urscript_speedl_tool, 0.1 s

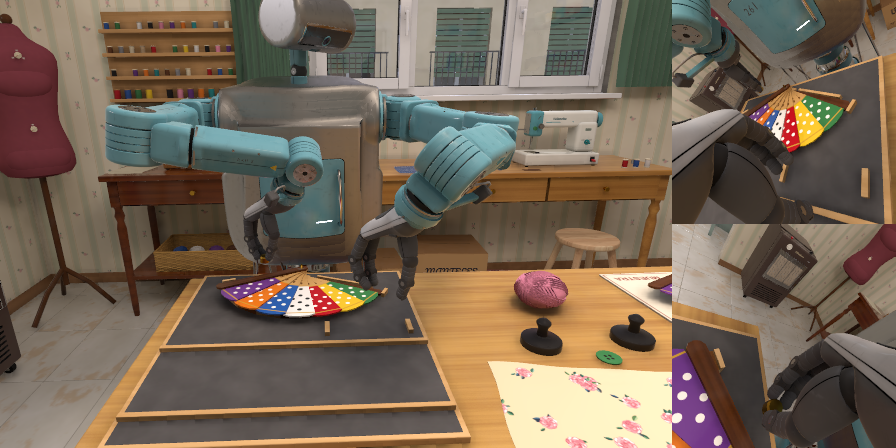R -151 315 795, 0 100 0, -79 0 61, 11, tips 15 33 124, 23 59 125, 6 59 125. L 72 281 576, 0 100 -1, 72 -1 -69, 42, tips 15 -18 124, 21 -75 125, 4 -75 125. Base. Camera 385, 0 30 95, 100 1 0

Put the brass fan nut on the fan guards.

speedl(in_tool([-0.035, -0.033, -0.003, 0.00, 0.00, -0.74]), a=5) # right
rq_move(255) # right
set_thumb([0.000, 0.000, 0.000]) # right
set_index([0.000, 0.000, 0.000]) # right
set_middle([0.000, 0.000, 0.000]) # right
speedl(in_tool([0.000, 0.000, 0.000, 0.00, 0.00, 0.00]), a=5) # left
rq_move(143) # left
set_thumb([0.000, 0.000, 0.000]) # left
set_index([0.000, 0.000, 0.000]) # left
set_middle([0.000, 0.000, 0.000]) # left
set_base([0.000, 0.000, 0.00])
